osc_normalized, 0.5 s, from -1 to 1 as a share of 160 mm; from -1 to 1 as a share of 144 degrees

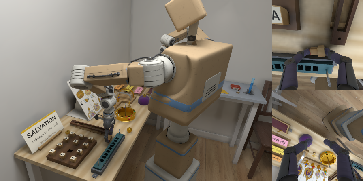R 323 -280 219, 0 0 -100, -77 63 0, 34, tips 0 -26 146, 0 25 147. L 304 255 21, 0 0 -100, 49 -87 0, 37, tips 0 26 146, 0 -28 146. Base. Camera -356 808 725, 59 -69 -42, -75 -66 4

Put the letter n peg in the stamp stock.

[0.000, 0.003, 0.001, 0.000, 0.000, 0.000, 0.46, 0.000, 0.000, 0.000, 0.000, 0.000, 0.000, 0.085, 0.250, 0.004, 0.000, 0.000, -0.047, 0.65, 0.000, 0.000, 0.000, 0.000, 0.000, 0.000, 0.000, 0.000, 0.000]
